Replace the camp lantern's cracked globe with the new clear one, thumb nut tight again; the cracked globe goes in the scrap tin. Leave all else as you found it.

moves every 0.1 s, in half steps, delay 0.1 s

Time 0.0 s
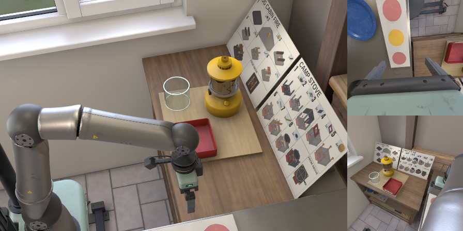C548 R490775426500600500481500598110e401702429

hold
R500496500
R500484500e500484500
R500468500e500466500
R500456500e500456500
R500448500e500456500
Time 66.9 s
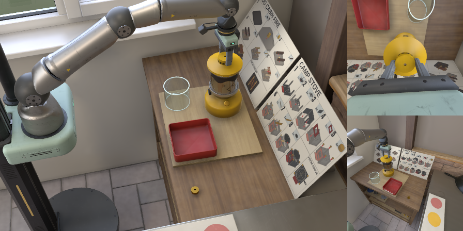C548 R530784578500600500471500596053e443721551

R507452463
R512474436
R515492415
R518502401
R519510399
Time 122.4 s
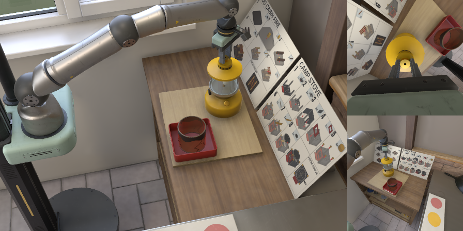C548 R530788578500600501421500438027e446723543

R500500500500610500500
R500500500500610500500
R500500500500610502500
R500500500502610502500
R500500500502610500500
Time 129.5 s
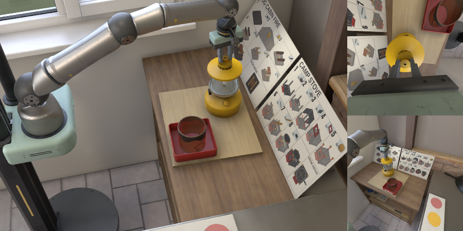C548 R530789578500600501403500476027e445723544

R500500500500610502500
R500500500500610502500
R500500500500610502500
R500500500500610502500e497500508
R502500500502610500500
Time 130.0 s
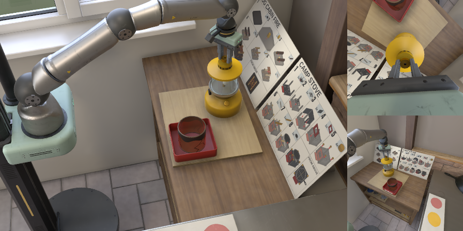C548 R529789578500600501430500572027e444721549

R502500500502610500500
R502500500502610502500
R502500500502610502500
R502500500500610500500
R502500500500610500500
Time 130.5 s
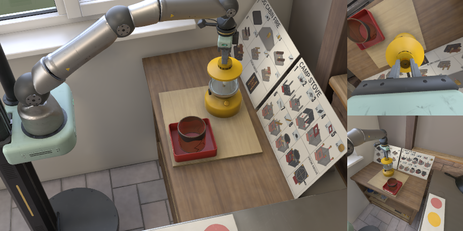C548 R529789578500600501527499596027e443721552

R502500500500610500500
R502500500500610500500
R502500498500610500500
R502500498500610500500
R500500498500610500500
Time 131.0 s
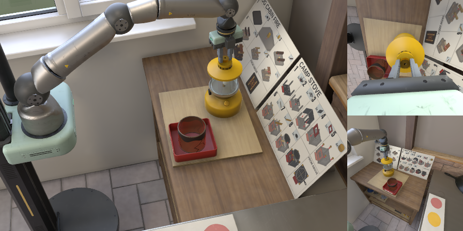C548 R530789578500600500597500525027e442722556

R500500498500610500500
R500500498500610502500
R500502498500610502500
R500502498500586500500
R500500498500542500500
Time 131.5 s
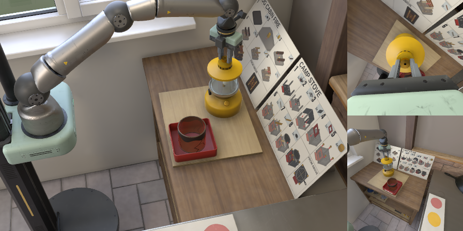C548 R530789578500600500568500426027e441723561

hold
hold
R500500498500498500510
R500500498500498500509
hold
